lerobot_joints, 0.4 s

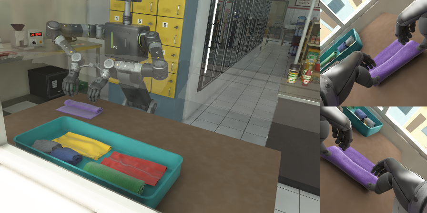R joints 94 31 -121 113 36 -53 98, 454 -66 883, 0 9 -100, 98 21 2, 33, tips 15 23 124, 21 71 125, 4 70 126, -13 71 121, -27 73 109. L joints 63 39 -85 117 29 -74 80, 443 84 885, 1 -9 -100, -100 7 -1, 33, tips 15 -23 124, 21 -71 125, 4 -71 125, -12 -70 122, -27 -73 109. Torso joints 334. Base. Camera 1576 1057 1463, -84 -39 -38, -46 89 9
{"right_j1.pos": 94.0, "right_j2.pos": 31.5, "right_j3.pos": -121.2, "right_j4.pos": 113.0, "right_j5.pos": 35.8, "right_j6.pos": -53.0, "right_j7.pos": 97.6, "right_grip.pos": 34, "right_thumb_x.pos": 15.2, "right_thumb_y.pos": 23.1, "right_thumb_z.pos": 124.2, "right_index_x.pos": 20.9, "right_index_y.pos": 70.8, "right_index_z.pos": 125.3, "right_middle_x.pos": 3.6, "right_middle_y.pos": 70.4, "right_middle_z.pos": 125.7, "right_ring_x.pos": -12.6, "right_ring_y.pos": 71.1, "right_ring_z.pos": 121.4, "right_little_x.pos": -27.3, "right_little_y.pos": 72.9, "right_little_z.pos": 109.2, "left_j1.pos": 63.4, "left_j2.pos": 39.0, "left_j3.pos": -84.9, "left_j4.pos": 116.7, "left_j5.pos": 29.4, "left_j6.pos": -74.5, "left_j7.pos": 80.5, "left_grip.pos": 34, "left_thumb_x.pos": 15.3, "left_thumb_y.pos": -23.2, "left_thumb_z.pos": 124.1, "left_index_x.pos": 21.2, "left_index_y.pos": -70.6, "left_index_z.pos": 125.0, "left_middle_x.pos": 4.3, "left_middle_y.pos": -71.2, "left_middle_z.pos": 124.8, "left_ring_x.pos": -12.1, "left_ring_y.pos": -70.3, "left_ring_z.pos": 122.0, "left_little_x.pos": -27.3, "left_little_y.pos": -72.9, "left_little_z.pos": 109.0, "t1.pos": 334.2, "forward.pos": 0.0, "left.pos": 0.0, "turn_left.pos": 0.0}

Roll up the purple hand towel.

{"right_j1.pos": 88.4, "right_j2.pos": 33.5, "right_j3.pos": -121.3, "right_j4.pos": 119.7, "right_j5.pos": 15.6, "right_j6.pos": -62.4, "right_j7.pos": 107.0, "right_grip.pos": 34, "right_thumb_x.pos": 15.2, "right_thumb_y.pos": 23.2, "right_thumb_z.pos": 124.2, "right_index_x.pos": 20.9, "right_index_y.pos": 71.4, "right_index_z.pos": 125.3, "right_middle_x.pos": 3.6, "right_middle_y.pos": 70.8, "right_middle_z.pos": 125.8, "right_ring_x.pos": -13.0, "right_ring_y.pos": 70.8, "right_ring_z.pos": 121.3, "right_little_x.pos": -28.1, "right_little_y.pos": 72.8, "right_little_z.pos": 109.1, "left_j1.pos": 58.7, "left_j2.pos": 39.9, "left_j3.pos": -88.4, "left_j4.pos": 122.9, "left_j5.pos": 11.0, "left_j6.pos": -77.3, "left_j7.pos": 87.1, "left_grip.pos": 34, "left_thumb_x.pos": 15.2, "left_thumb_y.pos": -23.4, "left_thumb_z.pos": 124.1, "left_index_x.pos": 21.2, "left_index_y.pos": -70.9, "left_index_z.pos": 125.0, "left_middle_x.pos": 3.8, "left_middle_y.pos": -71.4, "left_middle_z.pos": 124.9, "left_ring_x.pos": -12.6, "left_ring_y.pos": -69.9, "left_ring_z.pos": 121.7, "left_little_x.pos": -27.0, "left_little_y.pos": -72.6, "left_little_z.pos": 109.3, "t1.pos": 334.1, "forward.pos": 0.0, "left.pos": 0.0, "turn_left.pos": 0.0}
